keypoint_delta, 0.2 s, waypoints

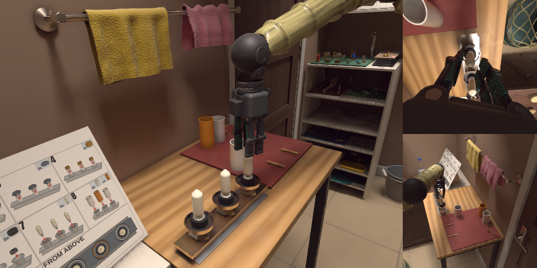R 103 313 610, -1 100 0, 45 0 -89, 35. Camera 1315, -2 41 91, 100 6 0

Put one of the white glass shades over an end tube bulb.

R499467526497499509502499492
